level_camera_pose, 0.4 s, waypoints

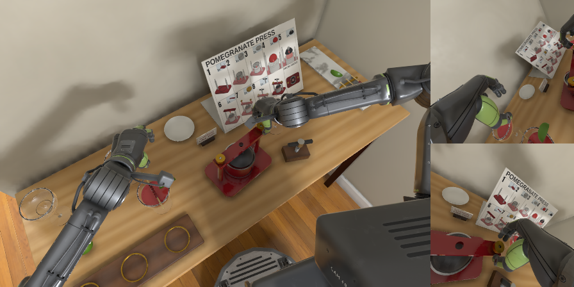R 134 716 480, 1 100 0, -29 0 96, 39, tips 15 20 124, 24 74 125, 7 74 125, -10 40 66, -22 39 60. L -190 607 330, 0 95 31, -1 31 -95, 44, tips 15 -18 124, 24 -77 125, 7 -76 125, -10 -41 66, -21 -40 59. Base. Camera 915, -2 87 50, 100 2 0
R534679370501600500471500596039t500500500i500500500m500500500r500500500l500500500 L453652333500595531499531405044t500500500i500500500m500500500r500500500l500500500 B500500500

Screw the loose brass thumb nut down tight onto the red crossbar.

R533678371500600501417499556039m500501500r500500499l501500499
